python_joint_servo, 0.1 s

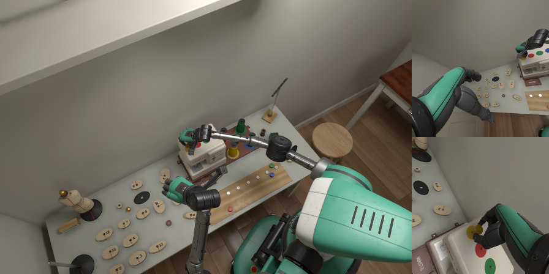R joints 80 7 -59 45 44 -65 23, 712 -55 269, 0 -1 -100, 99 17 0, 10, tips 15 29 124, 15 65 125, 6 45 63, -10 43 56, -22 42 51. L joints 110 43 -50 94 75 -115 43, 463 206 617, 0 0 -100, -100 0 0, 96, tips 15 12 123, 21 -106 124, 4 -106 125, -13 -107 122, -28 -104 102. Torso joints 298. Base. Camera 218 357 1507, 32 -36 -88, -79 -61 -4
right.servo_j([1.396, 0.126, -1.023, 0.788, 0.770, -1.143, 0.409])
right.gripper.move(0.010)
right.move_thumb(0.015, 0.029, 0.124)
right.move_index(0.015, 0.065, 0.125)
right.move_middle(0.006, 0.045, 0.063)
right.move_ring(-0.010, 0.043, 0.056)
right.move_little(-0.022, 0.042, 0.051)
left.servo_j([1.923, 0.744, -0.877, 1.640, 1.309, -2.013, 0.743])
left.gripper.move(0.096)
left.move_thumb(0.015, 0.012, 0.123)
left.move_index(0.021, -0.106, 0.124)
left.move_middle(0.004, -0.106, 0.125)
left.move_ring(-0.013, -0.107, 0.122)
left.move_little(-0.028, -0.104, 0.102)
torso.move(0.298)
base.move(0.000, 0.000, 0.000)

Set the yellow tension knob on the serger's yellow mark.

right.servo_j([1.382, 0.130, -1.019, 0.794, 0.773, -1.137, 0.411])
right.gripper.move(0.000)
right.move_thumb(0.016, 0.043, 0.120)
right.move_index(0.017, 0.052, 0.121)
right.move_ring(-0.010, 0.044, 0.055)
right.move_little(-0.021, 0.041, 0.051)
